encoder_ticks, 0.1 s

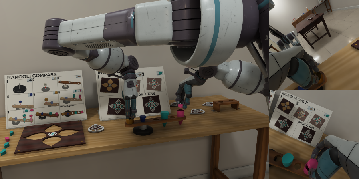R joints 61 35 -60 128 20 -88 74, 582 3 122, 1 20 -98, 100 -1 1, 32, tips 21 31 153, 34 84 154, 8 84 153. L joints 108 51 -107 99 110 -95 -134, 563 284 100, 0 -1 -100, 100 0 0, 7, tips 21 -44 153, 34 -72 154, 9 -72 154. Torso joints 477. Base. Camera -558 493 514, 95 -20 -25, -21 -98 -2
2737,2451,1370,3506,2273,1052,2888,32,21,31,153,34,84,154,8,84,153,3271,2624,835,3178,3305,971,528,7,21,-44,153,34,-72,154,9,-72,154,477,0,0,2048

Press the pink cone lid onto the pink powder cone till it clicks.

2732,2450,1365,3503,2263,1056,2890,17,23,56,146,32,73,151,8,72,149,3271,2624,835,3179,3305,971,528,8,21,-44,153,34,-73,154,9,-72,154,477,0,0,2048
